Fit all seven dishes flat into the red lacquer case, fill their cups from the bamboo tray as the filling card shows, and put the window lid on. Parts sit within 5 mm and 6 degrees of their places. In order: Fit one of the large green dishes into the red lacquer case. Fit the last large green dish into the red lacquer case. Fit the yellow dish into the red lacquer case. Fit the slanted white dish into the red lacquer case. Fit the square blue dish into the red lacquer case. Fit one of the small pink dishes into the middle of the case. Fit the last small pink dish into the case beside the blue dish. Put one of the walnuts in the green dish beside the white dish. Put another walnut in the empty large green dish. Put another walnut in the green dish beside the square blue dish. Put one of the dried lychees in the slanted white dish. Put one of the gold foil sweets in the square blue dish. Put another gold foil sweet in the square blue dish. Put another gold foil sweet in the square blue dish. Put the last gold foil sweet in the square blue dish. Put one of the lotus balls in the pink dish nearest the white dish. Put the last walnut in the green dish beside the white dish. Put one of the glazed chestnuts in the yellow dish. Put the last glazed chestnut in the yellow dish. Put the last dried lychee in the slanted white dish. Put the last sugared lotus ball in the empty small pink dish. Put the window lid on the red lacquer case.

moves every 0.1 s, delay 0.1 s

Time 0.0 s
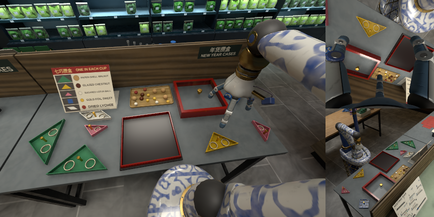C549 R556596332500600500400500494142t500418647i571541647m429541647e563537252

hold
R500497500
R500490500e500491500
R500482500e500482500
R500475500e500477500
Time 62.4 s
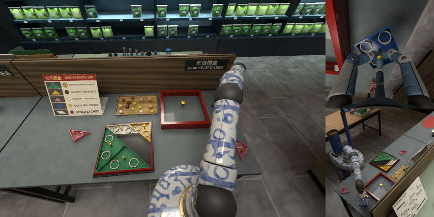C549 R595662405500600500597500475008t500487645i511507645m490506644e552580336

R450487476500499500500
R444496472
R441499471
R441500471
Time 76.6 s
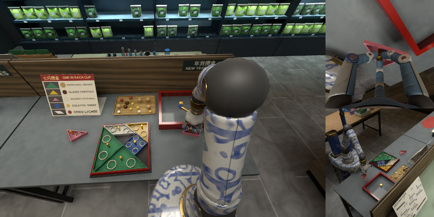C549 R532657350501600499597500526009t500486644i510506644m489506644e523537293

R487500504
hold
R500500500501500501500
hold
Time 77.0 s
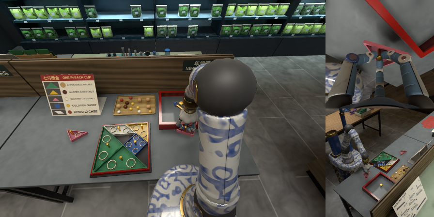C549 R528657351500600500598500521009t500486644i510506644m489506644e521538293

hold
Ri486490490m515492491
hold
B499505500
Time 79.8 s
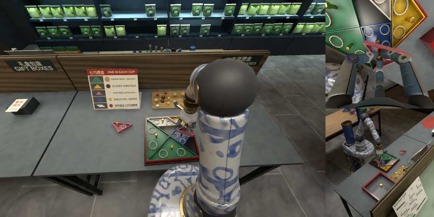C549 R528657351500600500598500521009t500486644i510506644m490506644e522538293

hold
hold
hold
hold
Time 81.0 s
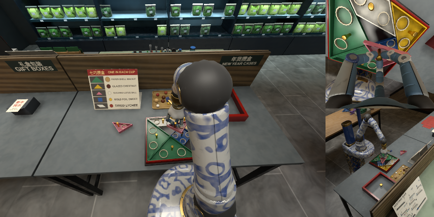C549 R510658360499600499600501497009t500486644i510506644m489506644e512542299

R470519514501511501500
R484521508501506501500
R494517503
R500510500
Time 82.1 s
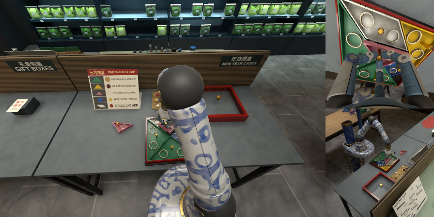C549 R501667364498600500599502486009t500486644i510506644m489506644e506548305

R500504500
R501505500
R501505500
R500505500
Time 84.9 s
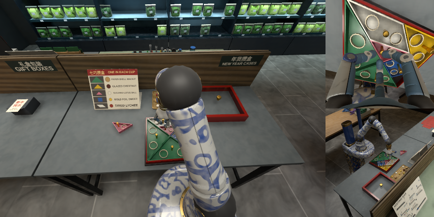C549 R495664365498600500600502496018t500482645i515508644m485509645e503548304

R440498507499473500500t500497501
R441499507500473500500t500498501i502502501m498501501
R441499506500473500500
R440499506500473500500m499501500
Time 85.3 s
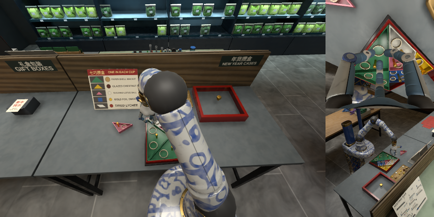C549 R471663367500600499594500534026t500479646i518510646m482510646e495554306

R440499507500472500500
R441499506501473501500
R442499506501473501500
R443500506501473501500
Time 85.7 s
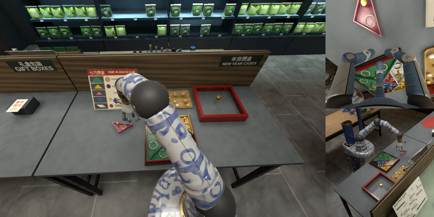C549 R446662370501600499574500567027t500478647i519511646m481511646e485565310

R447504506500476501500
R456509505500480501500
R473513504500487501500
R488515502501494501500
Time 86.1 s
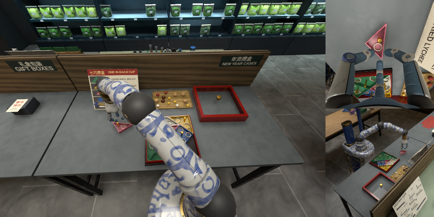C549 R426664372501600499548500588027t500478647i519511646m481511646e477579315

R497510501
hold
hold
hold
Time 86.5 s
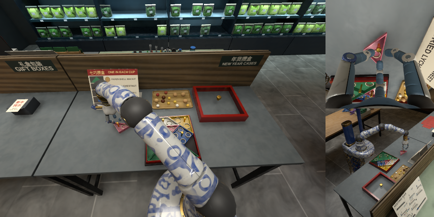C549 R424668372500600500546500589027t500478647i519511646m481511646e477580315

hold
R500505499
R500511498
R500515497
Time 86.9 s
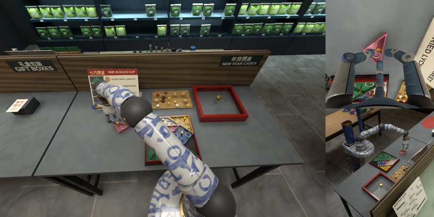C549 R425669372500600500546500589027t500478647i519511646m481511646e476581315

R500517498
R501516498
R501512499
R500506500
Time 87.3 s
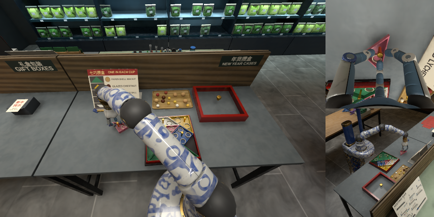C549 R425676371500600500546500589027t500478647i519511646m481511646e476583316

hold
hold
hold
Rt500506500i496497500m504497500
Rt500510500i491495500m509495500
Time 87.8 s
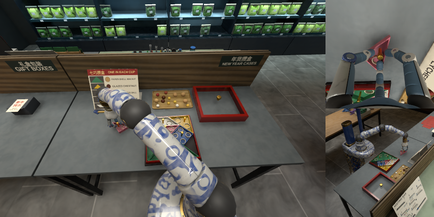C549 R425677372500600500546500589025t500480647i518511646m482511646e476584316

Rt500504498i494497498m505497498
Rt500501500i499499500m501500500
Rt500503500i497498500m503498500
Rt500506498i494496497m507496497
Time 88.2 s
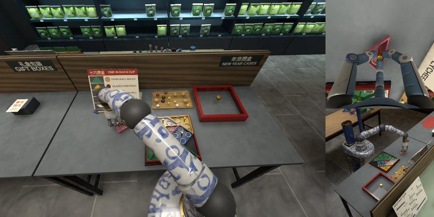C549 R425677372500600500546500589014t500485646i513508646m487508646e476584316

Rt500512494i485491491m515491491
Rt500516491i480488486m520488486
R500495500m519489487
R500487500t500514492i482490488
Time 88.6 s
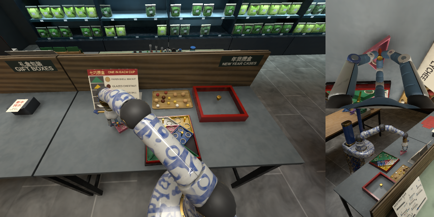C549 R425676371500600500546500589008t500488645i511506645m489506645e476583316

R501475500
R501463499
R510459497500503500500
R525464493500508500500
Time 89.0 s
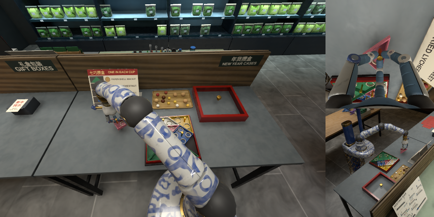C549 R426663371500600500547500588008t500488645i511506645m489506645e478576313

R542476489500514500500
R554488486499519499500
R561497484499521499500
R564500484499522499500
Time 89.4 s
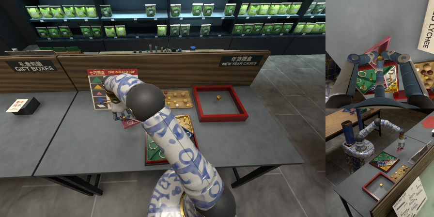C549 R446657366499600501567500574008t500488645i511506645m489506645e489558306

R565500483499522499500
R563500484499522499500
R563500484499522499500
R564500484499521500500
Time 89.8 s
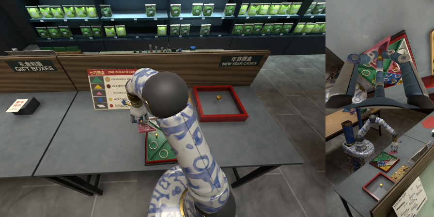C549 R472657359499600500587500550008t500488645i511506645m489506645e501546299

R564500483500521500500
R563500484500522499500
R563500484499522499500
R563500484499522499500
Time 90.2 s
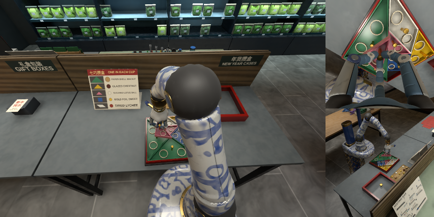C549 R498657352499600501598501521008t500488645i511506645m489506645e512540293

R565500483499522499500
R565500483499522499500
R562500484499521499500
R557500486499519499500
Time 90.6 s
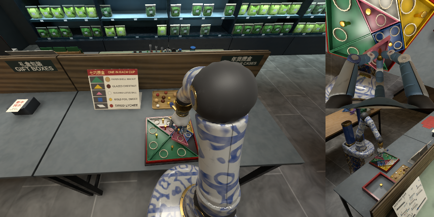C549 R524657345499600500599501490008t500488645i511506645m489506645e521536289

R546500488499516499500
R534500491500512499500
R520500496500507499500
R509500499
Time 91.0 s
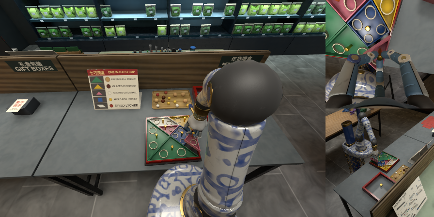C549 R539657341499600501596501473008t500488645i511506645m489506645e526535287

hold
hold
hold
hold
R500508500499500499500
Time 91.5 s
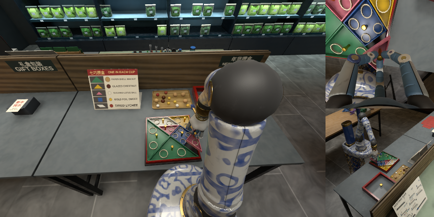C549 R539657341499600500596501472008t500488645i511506645m489506645e526535288

R499517501498499499500
R498522501
R498521501498500500500
R500513500499500500500
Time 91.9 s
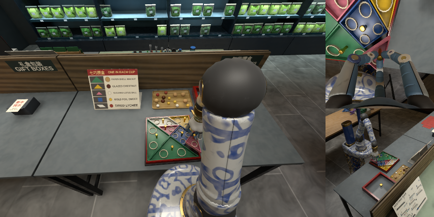C549 R539664342500600498596499473008t500488645i511506645m489506645e523538296

hold
hold
hold
hold
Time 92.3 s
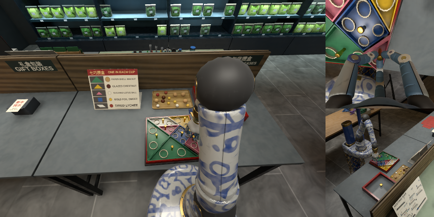C549 R539666342500600497596499473008t500488645i511506645m489506645e523539297

R500500500
R500502500
R500504499
R500504499500501501500
R500504500
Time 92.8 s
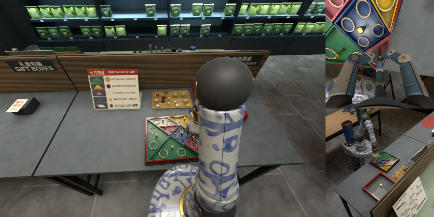C549 R539668342500600497596499473008t500488645i511506645m489506645e523539298

R500505500
R500505500
R500505500
R500505500
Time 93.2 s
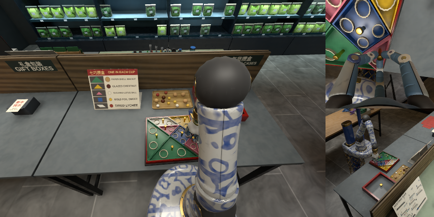C549 R539670342500600497596500472008t500488645i511506645m489506645e523540300

R500505500
R500505500
R500505500
R500505500
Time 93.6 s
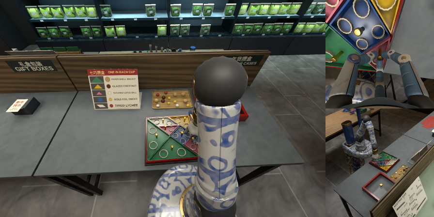C549 R539672342500600497596500472008t500488645i511506645m489506645e523542302

R500505500
R500504499
hold
R500501500
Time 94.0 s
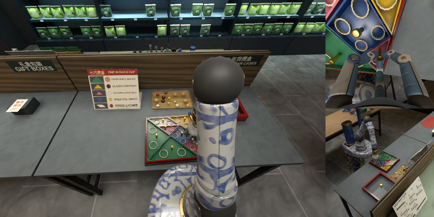C549 R539674341500600497596500472008t500488645i511506645m489506645e523542303

hold
hold
R500499500
hold
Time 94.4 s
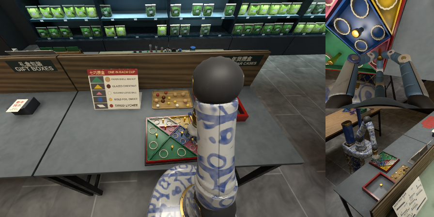C549 R539674342500600497596500472008t500488645i511506645m489506645e523542303

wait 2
Rt500507496i491495495m510494494
R500499500t500499500i499500500m501500500
Ri501500500m499500500
R500497500t500499500i501501500m499501500
R500491500t500499499i501501499m499501499
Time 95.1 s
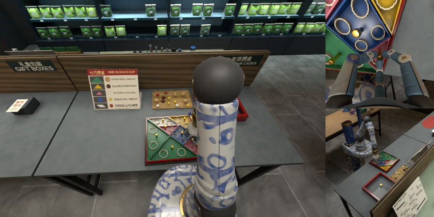C549 R539674342500600497596500472012t500486646i512507646m487507646e523542303

R500483503501499499500t500498500i502501500m498501500
R497478514502497499500t500494500i505503500m495503500
R494478529502494498500t500494501i505503501m495503501
R491486546503490497500t500495501
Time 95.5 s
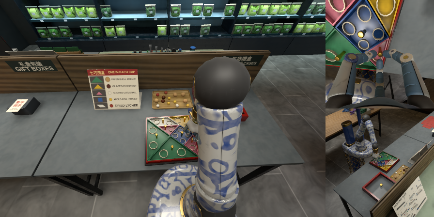C549 R538665348501600500597499477022t500481646i516509646m483510646e522540299

R489495555504488496500i503501501m498501501
R488500560505487496500i502501501
R488501561505487497500
R488502561506487498500
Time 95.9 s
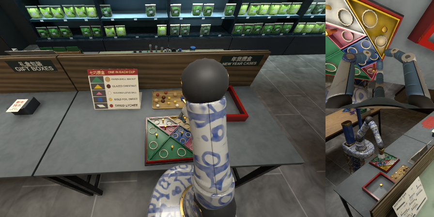C549 R533664372506600506600494494027t500479646i519511647m482511647e517547309

R489502561506487498500
R489501561507487498500
R488501561507487498500
R488501562507487498500
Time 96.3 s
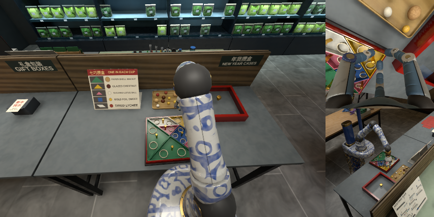C549 R528665397507599514599491512027t500479646i519511647m481511647e515558321

R489502561507486498500
R489502561508486499500
R489502560508487499500
R490501557507488500500
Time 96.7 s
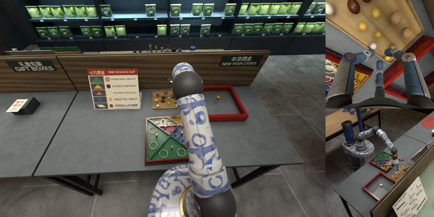C549 R524665422506597524595487529027t500479646i519511647m481511647e516572333

R492502550506489500500
R494501537505492500500
R496501525504494500500
R498500513
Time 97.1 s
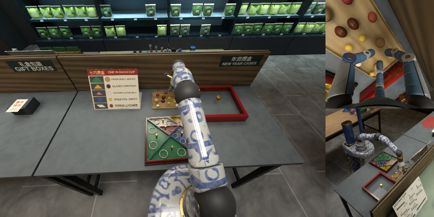C549 R521665438504595530590484540027t500479646i519511647m481511647e519587341

hold
hold
hold
hold
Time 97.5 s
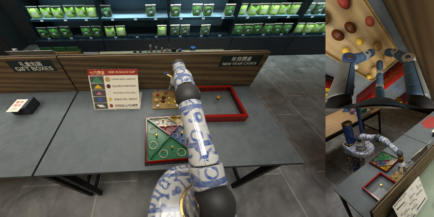C549 R521666440503595531590484540027t500479646i519511647m481511647e520588341

R500505502t500494500i505503500m495503500
R500512504
R500521506500500501500
R500525506
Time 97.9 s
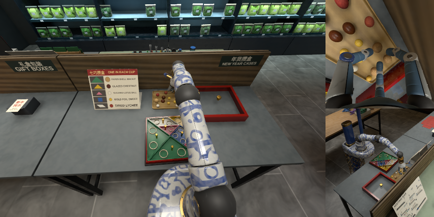C549 R520670441503595531590485540037t500473646i523513647m477513647e520592343

R500525505
R500521503
R500516501
R500512500501500500500
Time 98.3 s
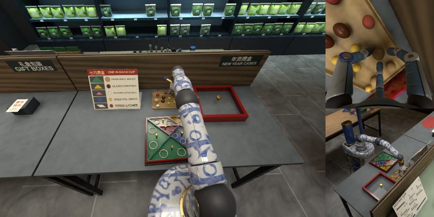C549 R520679443502595531590485540038t500473646i524514647m477514647e521599345

R500507499
R499502500
hold
hold
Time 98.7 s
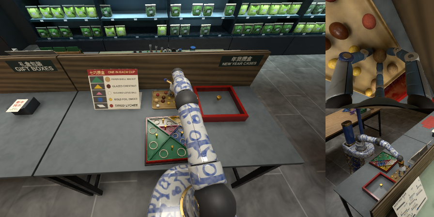C549 R520681443502595531590485540038t500473646i524514647m477514647e520600345

hold
Rt500502500i497499500m503498500
Rt500505500i495497500m505497500
hold
Rt500505500i496498500
Rt500501499i496498498m504498498
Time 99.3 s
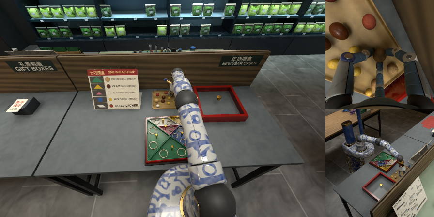C549 R520681443502595531590485540030t500477646i521512647m480511647e520600345

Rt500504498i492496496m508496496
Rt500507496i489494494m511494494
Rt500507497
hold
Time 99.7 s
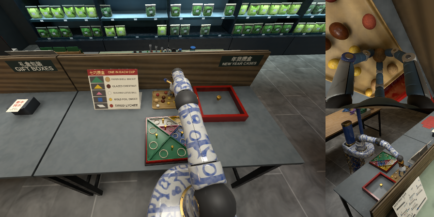C549 R520681443502595531590485540027t500478646i519511646m481510646e520600345

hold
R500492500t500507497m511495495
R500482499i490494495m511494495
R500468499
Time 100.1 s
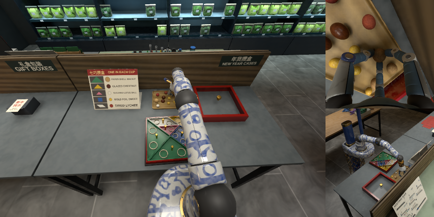C549 R520678442502595531590485540021t500480645i516509645m484509645e520598344

R499460495t500506498i491495496m509495496
R494463480499499500500t500503500i496498499m504498499
R488472464499497500500t500494504i509505505m491506505
R489485469
